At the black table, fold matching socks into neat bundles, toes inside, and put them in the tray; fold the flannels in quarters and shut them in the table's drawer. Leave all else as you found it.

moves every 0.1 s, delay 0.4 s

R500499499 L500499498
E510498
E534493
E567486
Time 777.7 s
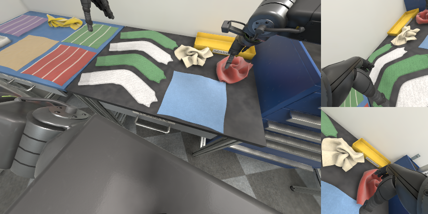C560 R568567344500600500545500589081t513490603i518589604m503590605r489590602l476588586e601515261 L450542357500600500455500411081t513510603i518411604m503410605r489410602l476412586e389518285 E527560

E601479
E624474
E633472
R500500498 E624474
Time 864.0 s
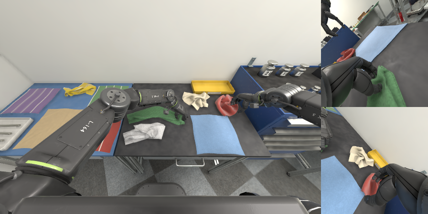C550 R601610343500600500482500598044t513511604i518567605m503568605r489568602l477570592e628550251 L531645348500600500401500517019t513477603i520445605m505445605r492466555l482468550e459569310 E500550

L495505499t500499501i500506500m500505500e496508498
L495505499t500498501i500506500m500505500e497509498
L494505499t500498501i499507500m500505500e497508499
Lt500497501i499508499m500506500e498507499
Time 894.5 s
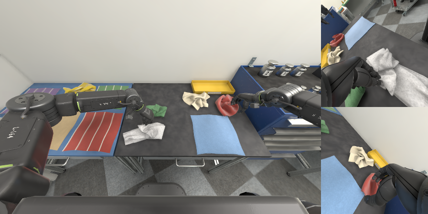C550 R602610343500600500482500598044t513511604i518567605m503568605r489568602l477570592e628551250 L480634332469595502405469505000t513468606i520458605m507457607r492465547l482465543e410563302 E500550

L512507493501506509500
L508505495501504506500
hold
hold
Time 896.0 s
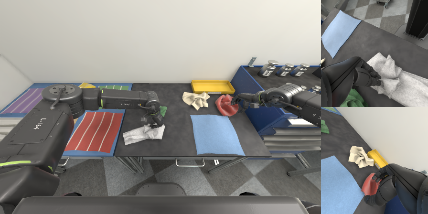C550 R602610343500600500482500598044t513511604i518567605m503568605r489568602l477570592e628551250 L488637328451587510415450517000t513468606i520458605m507457607r492464547l482465543e424563308 E500550

hold
L500501498500500499500
L499500499
hold
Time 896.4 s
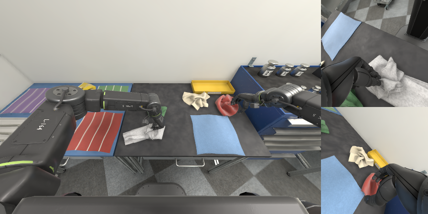C550 R602610343500600500482500598044t513511604i518567605m503568605r489568602l477570592e628551250 L491639327453588509414452518000t513468606i520458605m507457607r492464547l482465543e425565308 E500550

hold
hold
hold
hold
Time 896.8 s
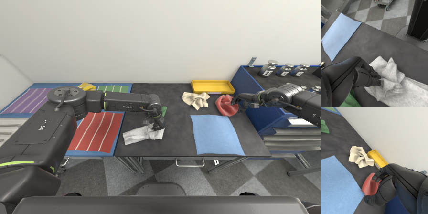C550 R602610343500600500482500598044t513511604i518567605m503568605r489568602l477570592e628551250 L492640326454588509414453518000t513468606i520458605m507457607r492464547l482465543e425565308 E500550

L499499499500499498500t501479493i498507497m498509495
L499498499500499495500t501490497i500498500m498500498r500500502l500500501
L500498499499499493500t500506499i501487501m499489499r500501503l501501504
L501498499499499492500t500514498i501482501m499482499r500502507l501502506
L502498499498498492500t500517498i500482499m499483499r500501504
L502499498498498492500t500512499i500490499m499491500
L502499498499498492500t500504500r500500502l500500502
L503499498499499492500
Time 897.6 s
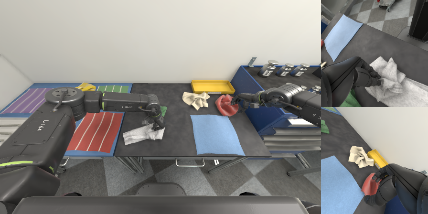C550 R601610343500600500482500598044t513511604i518567605m503568605r489568602l477570592e628551250 L492639326458591508411457517004t513468606i520453607m506451606r492465549l482466545e423566307 E500550

L504499498499499492500
L505499498498499491500r500500501
L506499498498498490500
L507499498498498489500
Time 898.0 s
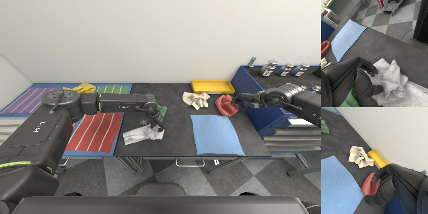C550 R602610343500600500482500598044t513511604i518567605m503568605r489568602l477570592e628551250 L493639326466594506407466516031t513483604i520439606m505439606r492466554l482467549e420567305 E500550

L509499498499498489500
L510500498499498489500
L512499498499499489500
L512500498498499489500
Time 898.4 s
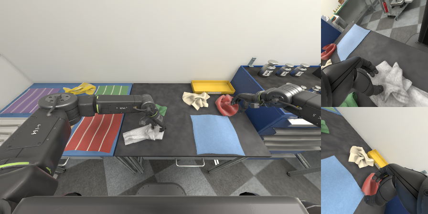C550 R602610343500600500482500598044t513511604i518567605m503568605r489568602l477570592e628551250 L496639326477597503404477515030t513482605i520439606m505439606r492466555l482467550e418570304 E500550

L509500498
hold
hold
hold
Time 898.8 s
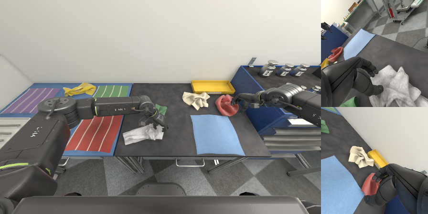C550 R602610343500600500482500598044t513511604i518567605m503568605r489568602l477570592e628551250 L500639325488599502402488514030t513482605i520439606m505439606r492466555l482467550e417573302 E500550

hold
hold
hold
hold
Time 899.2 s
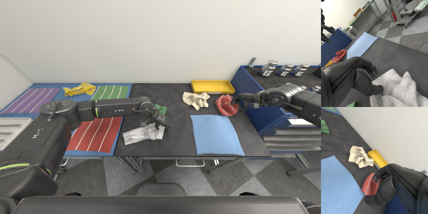C550 R602610343500600500482500598044t513511604i518567605m503568605r489568602l477570592e628551250 L502639325493600501401493514030t513482605i520439606m505439606r492466555l482467550e417574302 E500550

L498490498500498499500
L496481498500497498500
L494473497500496498500e488484499
L491472497500496498500
L489476496500494498500
L486482496500493498500
L480489495500492498500
L473493494500491498500
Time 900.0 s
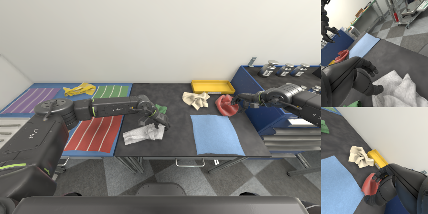C550 R602610343500600500482500598044t513511604i518567605m503568605r489568602l477570592e628551250 L501634325494600501401494510030t513482605i520439606m505439606r492466555l482467550e413570301 E500550

L465496494500490498500
L458497493500489498500
L453498493500489499500
L450499492499489499500
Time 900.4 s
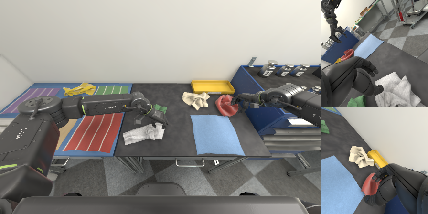C550 R602610343500600500482500598044t513511604i518567605m503568605r489568602l477570592e628551250 L495628323497600501400497501030t513482605i520439606m505439606r492466555l482467550e406568298 E500550

L450499492499489499500
L452499493500489499500
L457500493500490499500
L462502494500490499500
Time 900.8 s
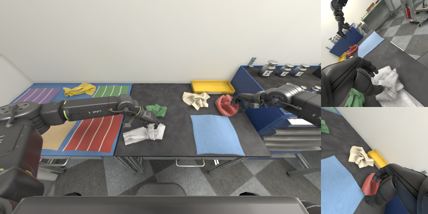C550 R602610343500600500482500598044t513511604i518567605m503568605r489568602l477570592e628551250 L481627321499600500401499489030t513482605i520439606m505439606r492466555l482467550e394566288 E500550

L468507494500491499500e483494475
L473514495500492500500
L477521495500494500500
L481525496500495500500
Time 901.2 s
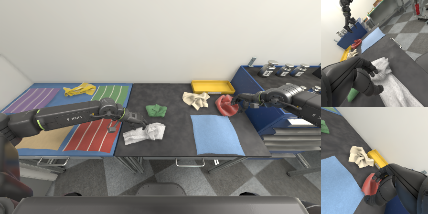C550 R602610343500600500482500598044t513511604i518567605m503568605r489568602l477570592e629551250 L467627319500600500403500477030t513482605i520439606m505439606r492466555l482467550e384564276 E500550

L483526496500495500500
L486524497500495500500
L491517497
hold
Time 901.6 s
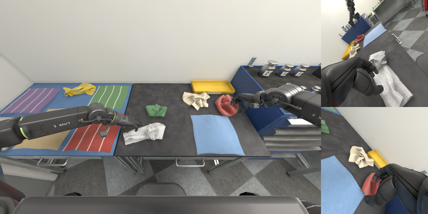C550 R602610343500600500482500598044t513511604i518567605m503568605r489568602l477570592e629551250 L459632318501600500405501470030t513482605i520439606m505439606r492466555l482467550e380564270 E500550

hold
hold
hold
hold
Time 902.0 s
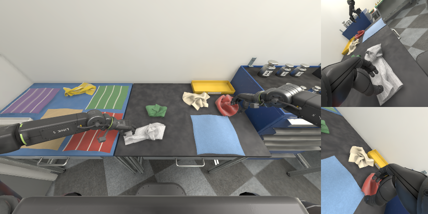C550 R602610343500600500482500598044t513511604i518567605m503568605r489568602l477570592e629551250 L455639318501600500406501465030t513482605i520439606m505439606r492466555l482467550e380566268 E500550

hold
L500499499
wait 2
L505493498500502500500t500505500i500495500m500495500
L510487497500504500500
L516480496500507500500
L520479495500508500500
L524480494500510500500
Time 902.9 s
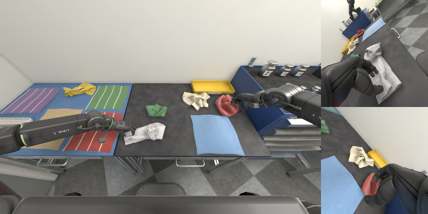C550 R602610343500600500482500598044t513511604i518567605m503568605r489568602l477570592e629551250 L455639317501600500406501465030t513482605i520439606m505439606r492466555l482467550e380566268 E500550

L527484494500511501500
L533489493500512501500
L538493493500512500500e521503530
L542495493500512500500
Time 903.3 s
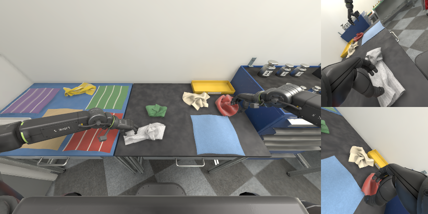C550 R602610343500600500482500598044t513511604i518567605m503568605r489568602l477570592e629551250 L461633316500600500404501473040t513487605i520434606m505434606r492466555l482467550e381565271 E500550

L544497493500512500500
L542497493500512500500
L537498494500512499500
L529502496500509499500
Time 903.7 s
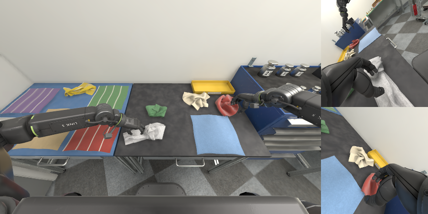C550 R602610343500600500482500598044t513511604i518567605m503568605r489568602l477570592e629551250 L473630314500600500401500487040t513487605i520434606m505434606r492466555l482467550e387566280 E500550

L521507497500506499500
L515514498
L510519499
L506516499500501500500
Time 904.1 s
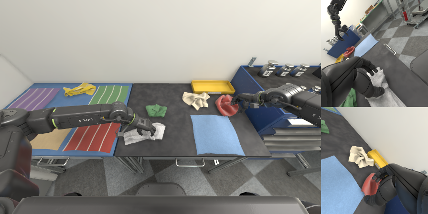C550 R602610343500600500482500598044t513511604i518567605m503568605r489568602l477570592e628551250 L484629313500600500400500499040t513487605i520434606m505434606r492466555l482467550e395568289 E500550

hold
L500503499
hold
hold
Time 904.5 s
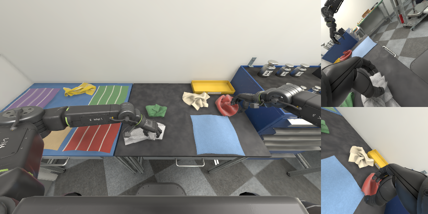C550 R602610343500600500482500598044t513511604i518567605m503568605r489568602l477570592e628551250 L490635313500600499400500503040t513487605i520434606m505434606r492466555l482467550e399572292 E500550

hold
hold
L499505499
L499510499
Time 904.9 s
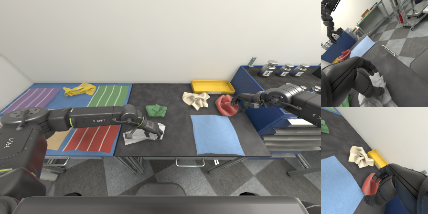C550 R602610343500600500482500598044t513511604i518567605m503568605r489568602l477570592e628551250 L490636313500600500400500503040t513487605i520434606m505434606r492466555l482467550e400572292 E500550

L499515499e503505501
L499516499e504505501
L499512499
hold
hold
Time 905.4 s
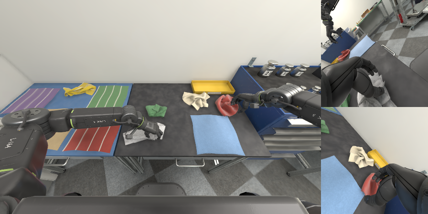C550 R602610343500600500482500598044t513511604i518567605m503568605r489568602l477570592e628551250 L490638313500600500400500503040t513487605i520434606m505434606r492466555l482467550e400573292 E500550

hold
hold
hold
hold
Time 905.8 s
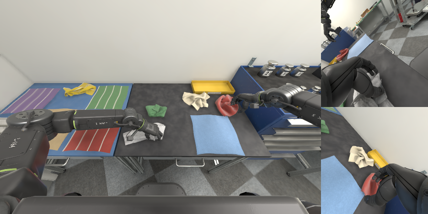C550 R602611343500600500482500598044t513511604i518567605m503568605r489568602l477570592e628551250 L490642313500600500400500503040t513487605i520434606m505434606r492466555l482467550e401574292 E500550

hold
Lt500495500i500504500m500503500
Lt500493500i500506500m500506500
hold
Lt500494500i500506500m500506500
Lt500495500i500506500m500506500
Lt500495500i500506500m500506500
Lt500495500i500506500m500506500
Lt500495500i500506500m500506500
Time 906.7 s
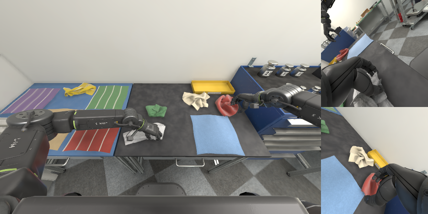C550 R602611343500600500482500598044t513511604i518567605m503568605r489568602l477570592e628551250 L490642313500600500400500503028t513481605i520440606m505439606r492466555l482467550e401574292 E500550

Lt500495500i500506500m500506500
Lt500495500i500507500m500506500
Lt500495500i499507500m500506500
Lt499494499i499507499m500506499
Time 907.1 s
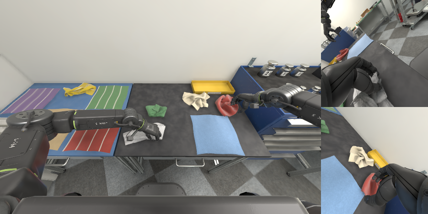C550 R602611343500600500482500598044t513511604i518567605m503568605r489568602l477570592e628551250 L490642313500600500400500503015t513475605i520447606m505447606r492466555l482467550e401574292 E500550

Lt499494499i500507498m500506499
Lt500495500i500506499m500506500
Lt500495500
Lt500493499m500506499
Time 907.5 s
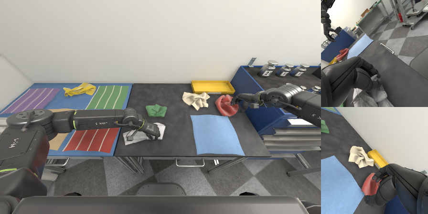C550 R602611343500600500482500598044t513511604i518567605m503568605r489568602l477570592e628551250 L490642313500600500400500503000t513468605i520456606m505455606r492466555l482467550e401574292 E500550

Lt500492499m500503498
Lt501489496i498504498m500506496r500500499l500500499
Lt501483493i497507497m499509494r500500497l500500498
Lt501479492i497508496m499512494
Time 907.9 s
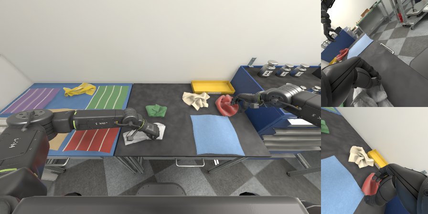C550 R602611343500600500482500598044t513511604i518567605m503568605r489568602l477570592e628551250 L490642313500600500400500503000t513467606i520461605m505457607r492466555l482467550e401574292 E500550

Ll501500498
Lr500500498l501500498
Lr500500498
Lr500500498l500500498
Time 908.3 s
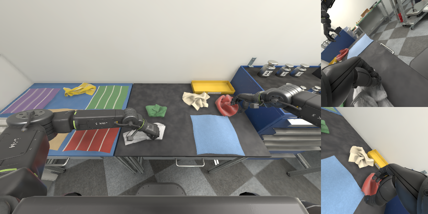C550 R602611343500600500482500598044t513511604i518567605m503568605r489568602l477570592e628551250 L490642313500600500400500503000t513466605i520462604m504459606r492466553l482467548e401574292 E500550

Li496507497r500500498l500500498
Lr500500498
Lt500482493r500500498l500500498
Lr499499498l500499498
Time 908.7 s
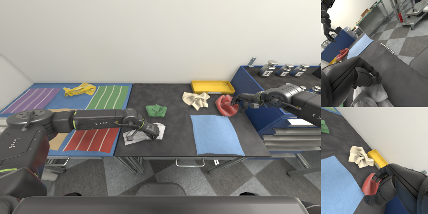C550 R602611343500600500482500598044t513511604i518567605m503568605r489568602l477570592e628551250 L490642313500600500400500503000t514464605i522461604m502462605r492466551l483467546e401574292 E500550

hold
L500498500500498500500
L502496502500495500500r500499499l500499499
L504495505501491500500
L505494508501489500500r500499499
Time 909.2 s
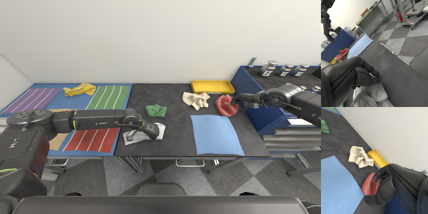C550 R602611343500600500482500598044t513511604i518567605m503568605r489568602l477570592e628551250 L490642313500600500400500503000t514463605i522460605m502462605r492466548l482466544e401574292 E500550

L506494509501486500500r500499500l500499500
L508495509500485499500e503524491
L509497509500484499500e506555475
L508499510500484499500e513577461
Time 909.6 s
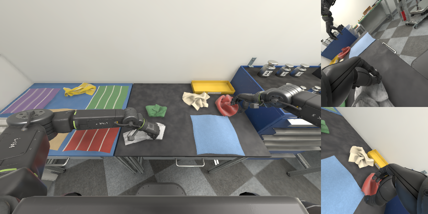C550 R602611343500600500482500598044t513511604i518567605m503568605r489568602l477570592e628551250 L491640315500600500400500493000t514463605i522460605m503462605r492465547l482465543e401574292 E500550

L505502510501483500500e522579456
L503505510501483500500e528569458
L504507509501484501500e530556464
L504507507501486501500e530544470
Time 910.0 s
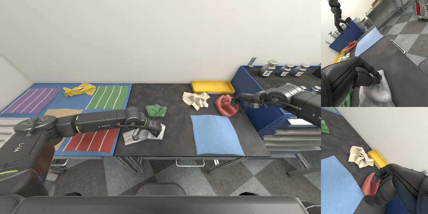C550 R602610343500600500482500598044t513511604i518567605m503568605r489568602l477570592e628551250 L495639317500600499402500479000t514463605i522460605m503462605r492464547l482465543e403587287 E500550

L503506505501490501500e524530478
L501503502501494500500e515517486
hold
L499500500
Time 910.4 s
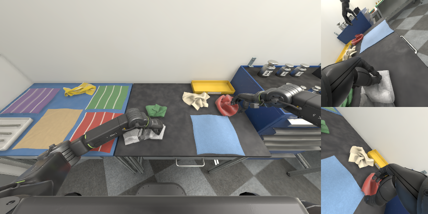C550 R602610343500600500482500598044t513511604i518567605m503568605r489568602l477570592e628551250 L496641321500600500408500460000t514463605i522460605m503462605r492464547l482465543e412607275 E500550

L499500499500500500500
hold
hold
hold
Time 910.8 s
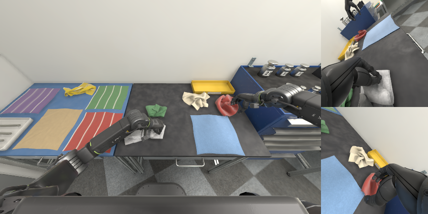C550 R602610343500600500482500598044t513511604i518567605m503568605r489568602l477570592e628551250 L497642322500600500410500457000t514463605i523460605m503462605r492464547l482465543e415611271 E500550

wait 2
L499500500
L499501500t500491496i497504498m502502498r500500501l500500501
Lt499506499i499492500m503489500r500501503l501502503
Lt498516500i498483501m501482501r500501505l501502504
L500497499500501500500t497519500i498484500m501480500r500501504l501502506
L501495499500502500500t498517500m501485500l500501504
L501494499t499507500i499495500m501494500r500500502l500500503
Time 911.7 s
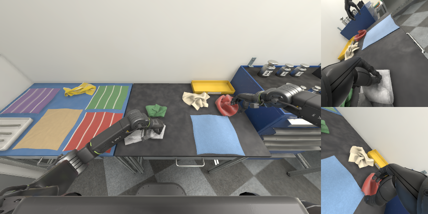C550 R602610343500600500482500598044t513511604i518567605m503568605r489568602l477570592e628551250 L496642322500600500410500457000t515463604i522456605m505458604r492465549l482466545e415611271 E500550

Lt500502500l500500501
L499498499t500499500r500500502
Lm500501500
hold
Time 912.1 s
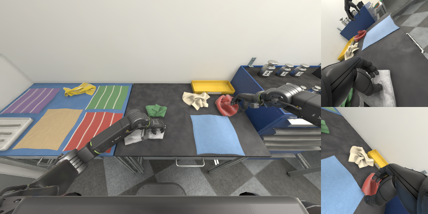C550 R602610343500600500482500598044t513511604i518567605m503568605r489568602l477570592e628551250 L497641322500600500409500459028t512481604i520442605m505440605r492465553l482467550e415611272 E500550

Lr500500501
hold
Lr500501501
L499500499
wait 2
L498490498500502500500
L498480498500504500500
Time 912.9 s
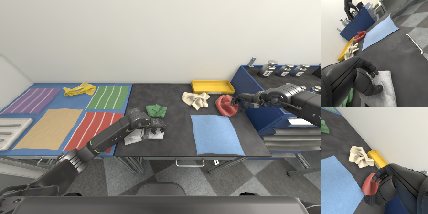C550 R602610343500600500482500598044t513511604i518567605m503568605r489568602l477570592e628551250 L497641322500600500409500459026t512480604i520441606m505441605r492466555l482467550e415611272 E500550

L498471497500506500500
L498468497500506500500
L497472496500506500500e494487513
L494478497500506500500e490485512
L489485496500505500500e484483509
L483490496e480485503
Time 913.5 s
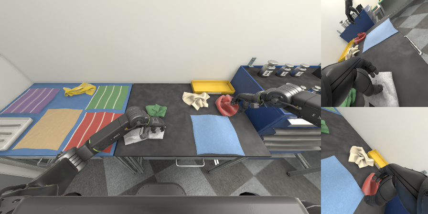C550 R602610343500600500482500598044t513511604i518567605m503568605r489568602l477570592e628551250 L496635321500600500407500463026t512480604i520441606m505441605r492466555l482467550e415609275 E500550

L475493496500502500500
L468495496
L461496497500502500500
L456497497
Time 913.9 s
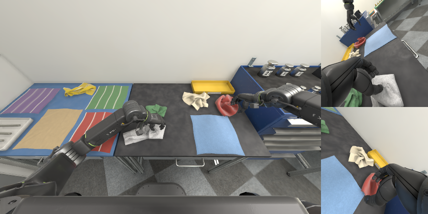C550 R602611343500600500482500598044t513511604i518567605m503568605r489568602l477570592e628551250 L494627320500600500405500469026t512480604i520441606m505441605r492466555l482467550e410604277 E500550

L454498497
L453498497499501500500
L456499497
L461499498500501500500
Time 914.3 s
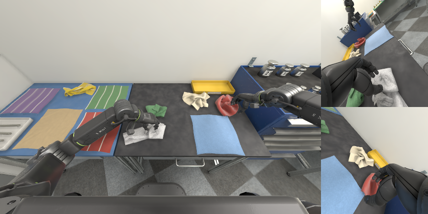C550 R602610343500600500482500598044t513511604i518567605m503568605r489568602l477570592e628551250 L483626319500600500404500471026t512480604i520441606m505441605r492466555l482467550e401600273 E500550

L473499498
L485499499
hold
hold
